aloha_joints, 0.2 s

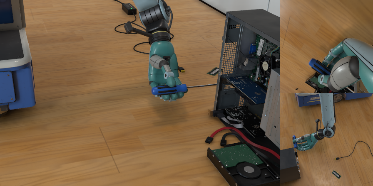R joints -93 109 23 17 -60 61 -44, 434 619 92, 100 -2 -6, -6 -9 -99, 18, tips 19 38 148, 26 75 149, 4 73 150, -15 72 144, -33 70 130. Camera 1283 236 573, -83 29 -47, 32 95 3
[-1.628, 1.898, 0.393, 0.289, -1.049, 1.061, -0.761, 0.16, 0.019, 0.038, 0.148, 0.026, 0.075, 0.149, 0.004, 0.073, 0.150, -0.015, 0.072, 0.144, -0.033, 0.070, 0.130]

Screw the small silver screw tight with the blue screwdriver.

[-1.628, 1.883, 0.422, 0.284, -1.074, 1.047, -0.748, 0.02, 0.017, 0.057, 0.141, 0.025, 0.063, 0.146, 0.004, 0.067, 0.147, -0.015, 0.071, 0.144, -0.033, 0.070, 0.130]
